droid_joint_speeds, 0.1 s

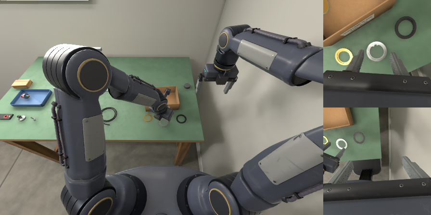R joints -16 15 -6 92 -19 77 15, 442 -211 273, 0 0 -100, 0 -100 0, 110. L joints -35 44 -7 111 -33 22 26, 434 -10 67, 24 -14 -96, -52 -86 0, 58. Torso joints 504. Camera 45 0 708, 58 0 -82, 1 -100 0

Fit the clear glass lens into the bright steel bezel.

[0.00, 0.00, 0.00, 0.00, 0.00, 0.00, 0.00, 0.00, -0.07, -0.22, 0.15, -0.21, 0.20, 0.78, -0.12, 0.47, 0.000]
